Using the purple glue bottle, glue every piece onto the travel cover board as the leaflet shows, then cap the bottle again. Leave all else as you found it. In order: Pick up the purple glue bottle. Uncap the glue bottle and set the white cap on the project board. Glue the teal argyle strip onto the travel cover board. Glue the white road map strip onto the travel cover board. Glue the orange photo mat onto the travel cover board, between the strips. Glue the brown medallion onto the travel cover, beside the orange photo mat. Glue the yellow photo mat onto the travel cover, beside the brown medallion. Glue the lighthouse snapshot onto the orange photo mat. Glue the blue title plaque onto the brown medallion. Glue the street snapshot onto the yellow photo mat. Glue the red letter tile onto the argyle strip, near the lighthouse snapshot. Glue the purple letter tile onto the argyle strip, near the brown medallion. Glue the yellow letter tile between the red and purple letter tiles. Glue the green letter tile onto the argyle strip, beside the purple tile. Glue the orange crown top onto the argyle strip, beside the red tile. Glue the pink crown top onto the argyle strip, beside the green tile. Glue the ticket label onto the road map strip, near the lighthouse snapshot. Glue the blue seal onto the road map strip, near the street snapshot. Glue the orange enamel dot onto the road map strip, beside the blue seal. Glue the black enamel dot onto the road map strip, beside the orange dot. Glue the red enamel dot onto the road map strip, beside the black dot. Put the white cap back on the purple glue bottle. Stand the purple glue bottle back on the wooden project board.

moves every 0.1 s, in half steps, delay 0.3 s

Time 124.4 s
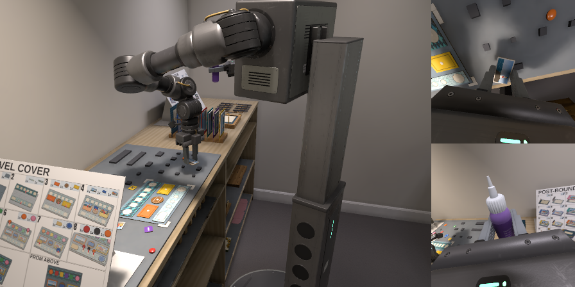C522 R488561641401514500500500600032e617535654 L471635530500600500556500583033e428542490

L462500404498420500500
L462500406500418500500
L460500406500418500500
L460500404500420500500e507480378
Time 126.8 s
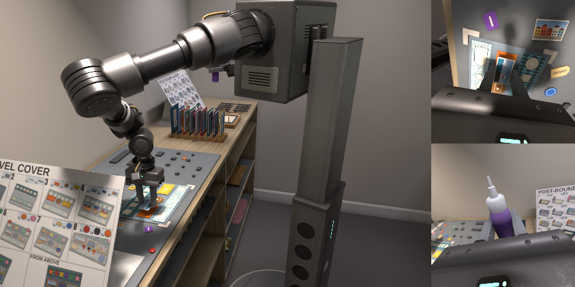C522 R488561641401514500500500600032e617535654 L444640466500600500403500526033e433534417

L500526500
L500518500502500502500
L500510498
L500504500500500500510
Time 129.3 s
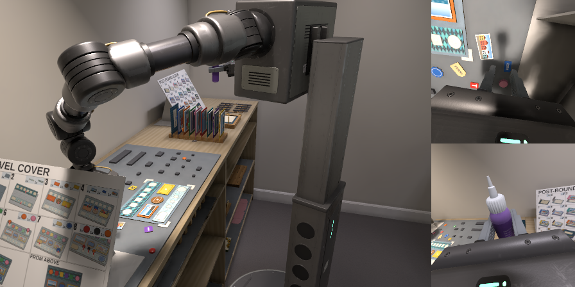C522 R488561641401514500500500600032e617535654 L407634435501600500474500403032e440525402

L502506500
L500542500
L500576500e483534531
L500568500
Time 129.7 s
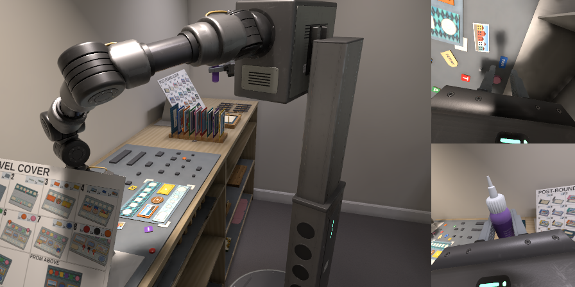C522 R489561641401514500500500600032e617535654 L406634435500600500478500403032e440525402

L498536500
L502516500
L504506500
hold
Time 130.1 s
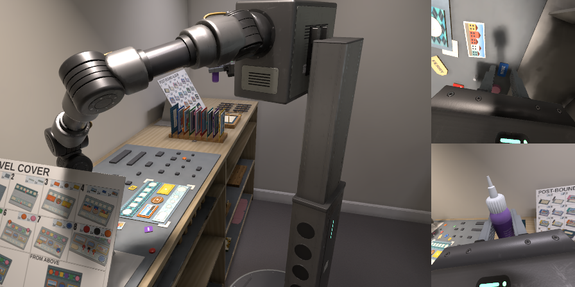C522 R488561641401514500500500600032e617535654 L406646435500600500477500403032e438531407

hold
L498502500500500500485
hold
hold
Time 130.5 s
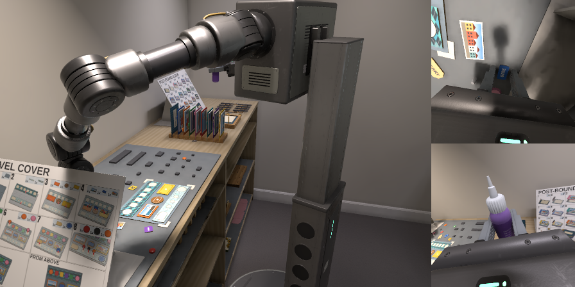C522 R489561641401514500500500600032e617535654 L407647435500600500477500403032e437532407

hold
hold
L500500500500500500497
L500500500500500500497
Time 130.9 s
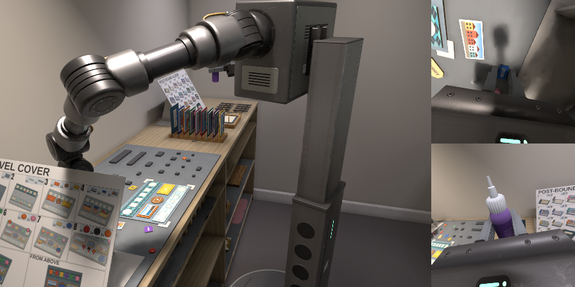C522 R488561641401514500500500600032e617535654 L406647435500600500477500403019e437532408

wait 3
L507458507500502500500
L517420518500508500500
L535432537500534500500
L553468559500564500500
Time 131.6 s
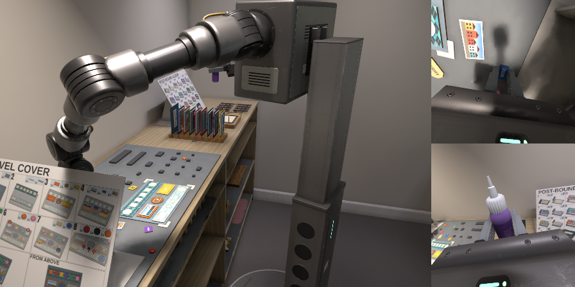C522 R488561641401514500500500600032e617535654 L407642436500600500476500403019e438530406

L564490576500578500500
L567498580500580498500
L573500585500580498500e474512540
L573500583500578500500e472514548
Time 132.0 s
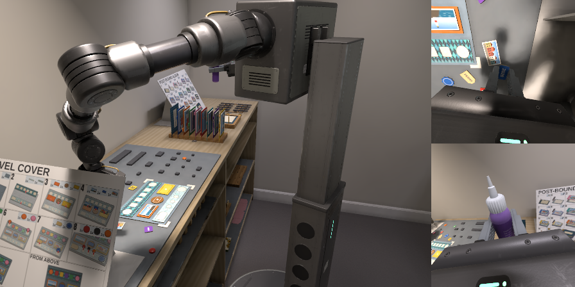C522 R489561641401514500500500600032e617535654 L417635446499600500442499419019e438526404

L573500583500580500500e469520558
L575500583500580500500
L571500580500580500500
L567504578500576500500
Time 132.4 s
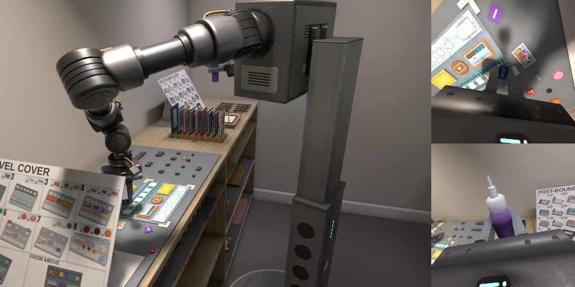C522 R488561641401514500500500600032e617535654 L432635464500600500406500466019e433530414

L553522561500558498500
L537536541500538498500
L518528520500518500500
L508510505
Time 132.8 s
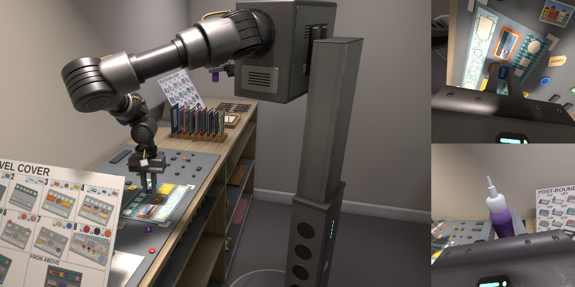C522 R488561641401514500500500600032e617535654 L446637480500600500402500518019e427537429

hold
hold
L496514496
L495528494
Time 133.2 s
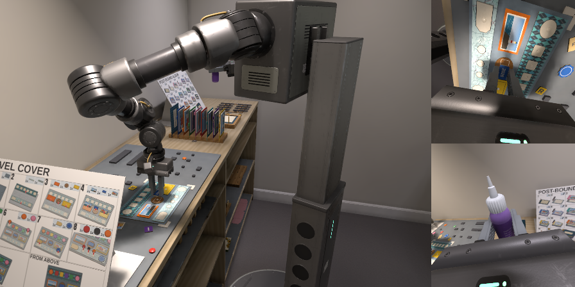C522 R488561641401514500500500600032e617535654 L449640483500600500404500526019e427540433

L496526496
L498518498
L500510500
L500504500500500500507
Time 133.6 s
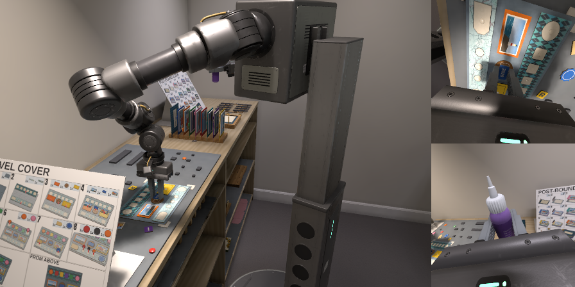C522 R488561641401514500500500600032e617535654 L448645482500600500403500526019e428542433

hold
hold
hold
hold
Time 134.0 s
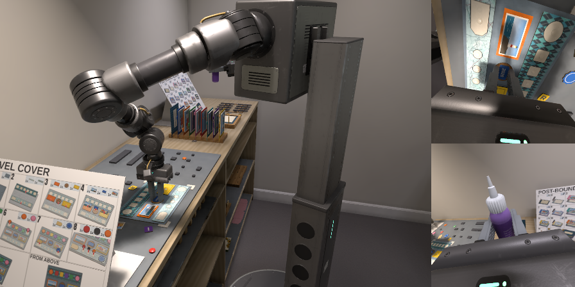C522 R488561641401514500500500600032e617535654 L448646482500600500403500526026e428543433

hold
L495458494e493470489
L489424485500492500500e490446475
L480434474500466500500e499452464
L473470464500438498505e510470455
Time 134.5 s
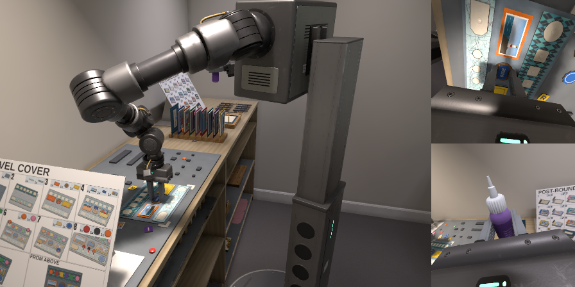C522 R488561641401514500500500600032e617535654 L447643481500600500403500526026e428541432

L464490453500424500500
L460498448500422500510
L461500446500422500500
L459500446500422500505
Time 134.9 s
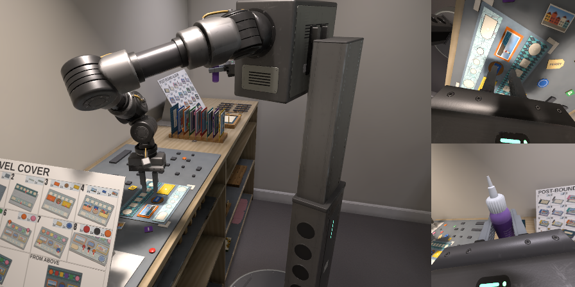C522 R489561641401514500500500600032e617535654 L442634474500600500401500488031e429533423

L459498446500422500500
L461498446500424500505
L460500448500424500500
L460502448500424500500
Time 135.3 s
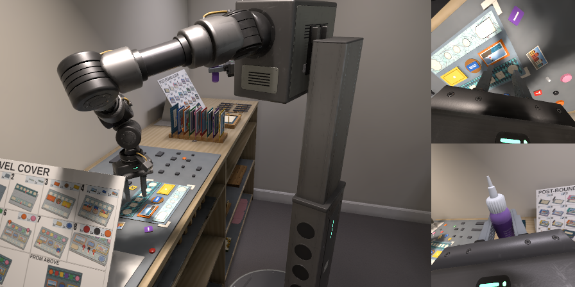C522 R488561641401514500500500600032e617535654 L433634463500600500424500435041e434530412

L459500446500422500500e517482471
L460498448500428500500e512482479
L475498468500454500500
hold
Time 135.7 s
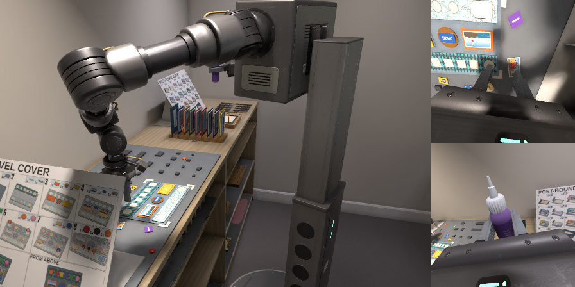C522 R488561641401514500500500600032e617535654 L424634451500600500472500404046e438526405

L500500500500498502500
hold
hold
L500542502
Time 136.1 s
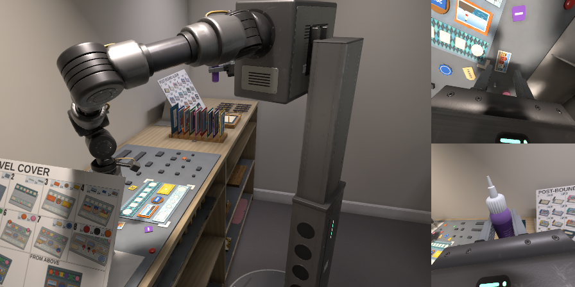C522 R488561641401514500500500600032e617535654 L421634447500600500492500400046e439525403

L502578502500500498500
L502570500
L500538500
L500516500
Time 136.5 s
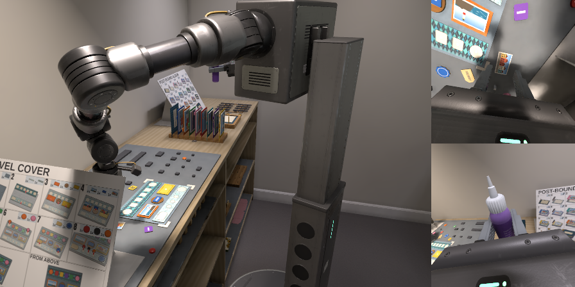C522 R489561641401514500500500600032e617535654 L421642447500600500492500400046e438530406

L502506500
L502506500498500500485
hold
hold
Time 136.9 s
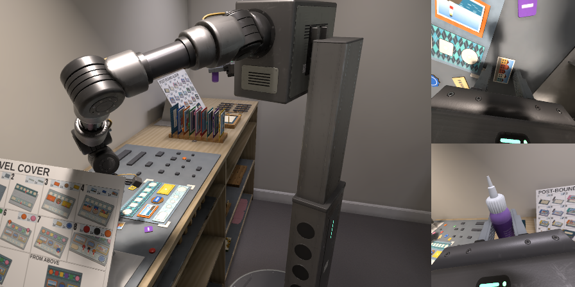C522 R489561641401514500500500600032e617535654 L421647448500600501492501400046e437532408

hold
hold
L500502498500500500496
hold
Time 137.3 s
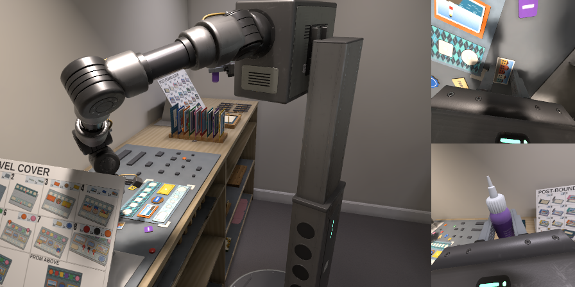C522 R488561641401514500500500600032e617535654 L421647448501600500492500400033e437533408

hold
L504462504
L509426515500506500500
L519432534500530500500
L534464551500558500500
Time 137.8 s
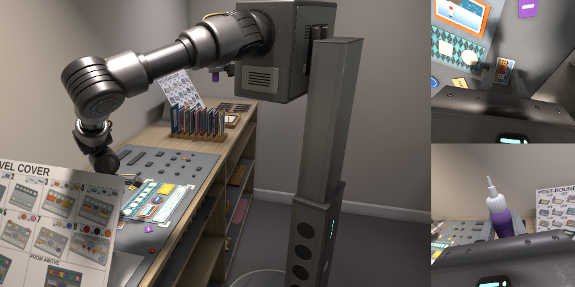C522 R488561641401514500500500600032e617535654 L422647448501600500492500400033e437531407

L540486568500572500500
L544496576500574500500e469512552
L546500576500574500500
L546500576500574500500
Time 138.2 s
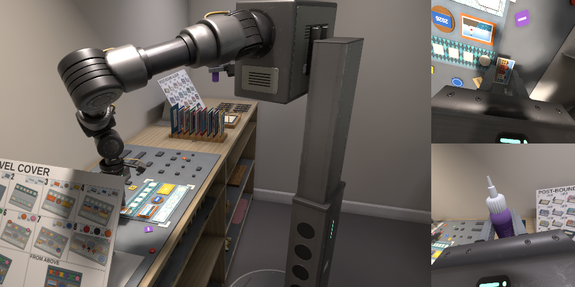C522 R489561641401514500500500600032e617535654 L427635456500600500464500407033e436529409

L548500576500572500500
L548498576500574500500
L548500576500574500500
L546500576500574500500e476518592
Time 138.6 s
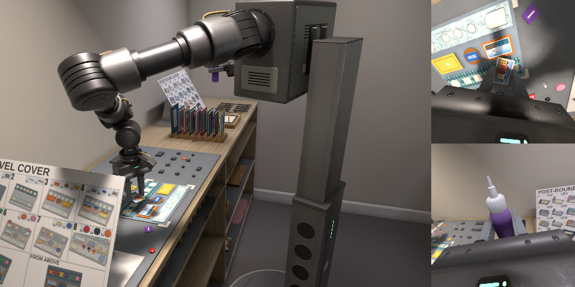C522 R488561641401514500500500600032e617535654 L436635472500600500420500440033e429533423

L544502574500574500500
L540504570498570500500
L533522555500554500500
L525536536500534500500
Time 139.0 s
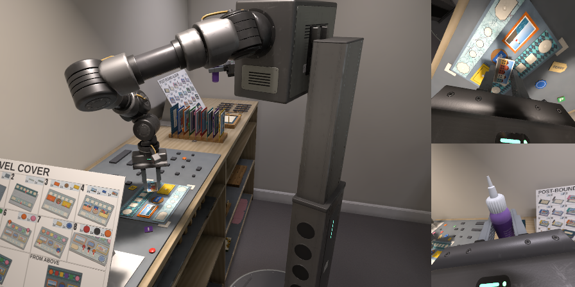C522 R488561641401514500500500600032e617535654 L446635489500600500400500491033e424538442

L515528517500516500500
hold
L500500500
hold
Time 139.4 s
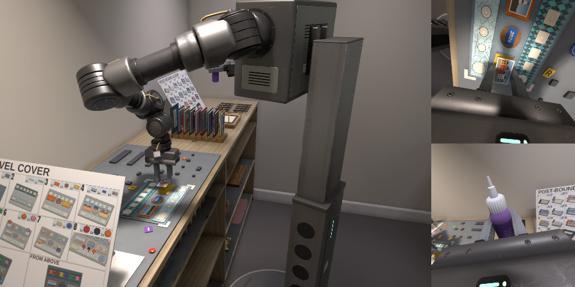C522 R488561641401514500500500600032e617535654 L453640499500600499403500526033e424543453

L500502502
L500514504
L500526504502500498500
L500524502
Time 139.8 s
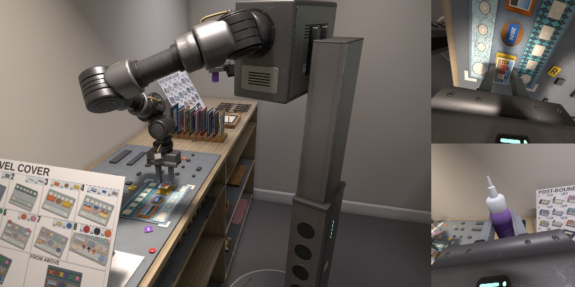C522 R488561641401514500500500600032e617535654 L453641499500600500403500526033e424544453

L498516498
L500510498
L500504500500498500510
L502504500500500500507
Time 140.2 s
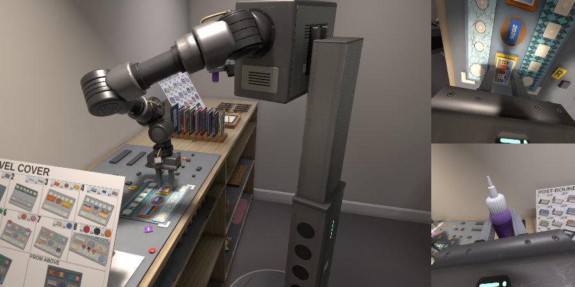C522 R488561641401514500500500600032e617535654 L453645500500600500403500526033e426546453

L500504500500500500500
L500502498
hold
hold
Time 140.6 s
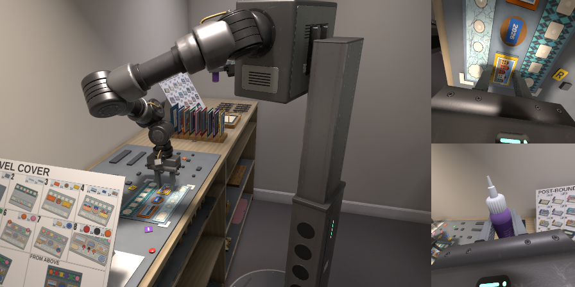C522 R488561641401514500500500600032e617535654 L453646500500600500403500526041e426547453

L491460493
L473422484e480440476
L441432465500502500500e485434446
L413468444500504500500e499450422
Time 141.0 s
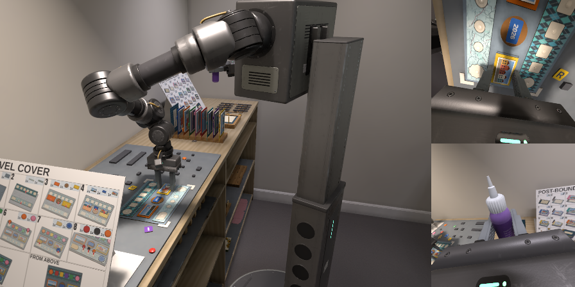C522 R488561641401514500500500600032e617535654 L452643500500600500403500526040e425545452

L395492433500504500500e507460416
L391498432500504500497
L393500434500504500500
L393498436500504502500
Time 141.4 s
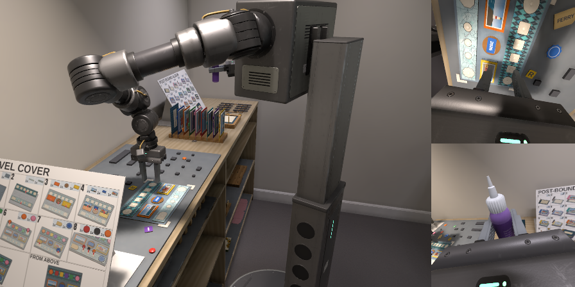C522 R489561641401514500500500600032e617535654 L436634490500600500404500528040e424533438

L393498436500504502500
L393498434500504502500
L393500434500504500500
L401500439500504500500e495490506
